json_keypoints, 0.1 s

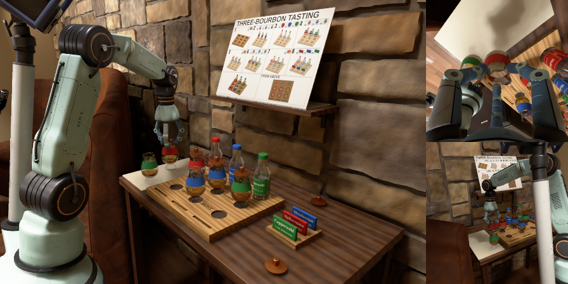R 395 177 157, 1 0 -100, 35 -94 0, 42, tips 0 -28 147, 25 14 146, -26 15 146. Base. Camera -148 -772 486, 60 75 -29, 78 -63 -1
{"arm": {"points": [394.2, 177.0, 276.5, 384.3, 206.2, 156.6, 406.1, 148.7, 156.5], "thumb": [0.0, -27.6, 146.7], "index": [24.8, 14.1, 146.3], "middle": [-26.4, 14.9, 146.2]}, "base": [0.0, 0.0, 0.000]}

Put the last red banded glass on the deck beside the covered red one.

{"arm": {"points": [375.9, 127.4, 277.0, 368.2, 149.0, 156.9, 384.8, 105.0, 157.1], "thumb": [0.0, -16.6, 142.6], "index": [11.6, 6.8, 140.9], "middle": [-14.3, 7.4, 141.4]}}
